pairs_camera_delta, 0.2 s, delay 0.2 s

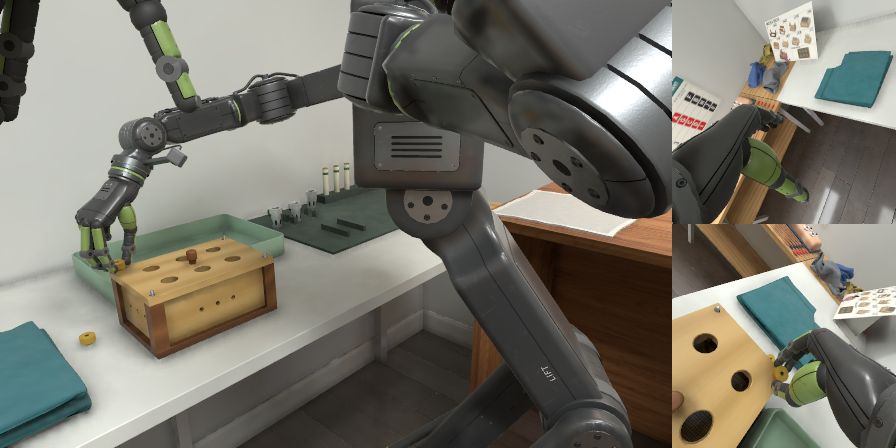R -373 64 837, 4 95 31, -50 29 -82, 17, tips 15 30 124, 24 62 126, 6 63 125, -9 40 62, -21 40 55. L -159 -82 321, 4 95 31, 99 -7 10, 96, tips 15 12 123, 21 -106 124, 4 -106 125, -13 -107 122, -28 -104 102. Base. Camera 1192, -3 -95 -31

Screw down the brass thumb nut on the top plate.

R: position x=+0 y=+1 z=+0 rotation rx=+1.1 ry=+32.0 rz=+10.5 grip=-15 thumb thumb_x=+2 thumb_y=+16 thumb_z=-5 index index_x=-2 index_y=-10 index_z=-4 middle middle_x=+0 middle_y=-6 middle_z=-2 ring ring_x=-1 ring_y=+1 ring_z=-5 little little_x=+0 little_y=+1 little_z=-3 | L: position x=+0 y=+0 z=+0 | base forward=+0 left=+0 turn_left=+0.0
